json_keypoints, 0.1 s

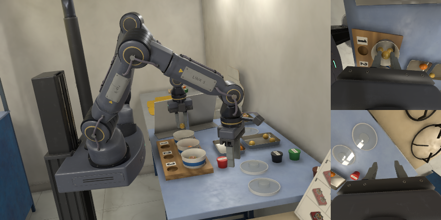R 502 -318 991, 1 1 -100, -50 -86 -1, 49. L 354 164 955, 0 0 -100, 99 17 0, 24. Base. Camera 329 -1271 1472, -3 96 -29, 99 0 -11
{"right": {"points": [501.7, -319.0, 1111.2, 519.8, -288.5, 991.4, 485.0, -348.4, 990.9]}, "left": {"points": [354.0, 164.5, 1075.1, 375.8, 167.9, 955.1, 332.1, 160.2, 955.1]}, "base": [0.0, 0.0, 0.000]}

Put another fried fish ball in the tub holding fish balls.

{"right": {"points": [501.8, -319.0, 1111.2, 519.8, -288.5, 991.5, 485.0, -348.4, 991.0]}, "left": {"points": [353.5, 166.1, 1058.4, 374.3, 169.3, 938.3, 332.5, 162.0, 938.4]}, "base": [0.1, -0.1, 0.000]}
